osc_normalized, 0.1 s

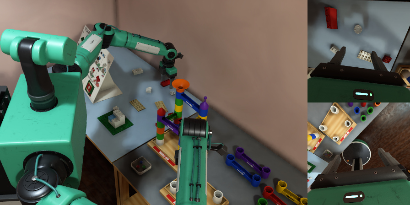R 485 -130 368, 0 0 -100, 0 -100 0, 110. L 527 705 109, 0 -1 -100, 44 -90 1, 74. Base. Camera 308 -762 1234, 7 75 -65, 100 -8 2

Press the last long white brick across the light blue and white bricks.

[0.003, -0.008, -0.003, 0.000, 0.000, 0.000, -1.00, 0.003, -0.006, 0.004, 0.003, 0.001, 0.000, -0.35, -0.041, 0.049, 0.000]
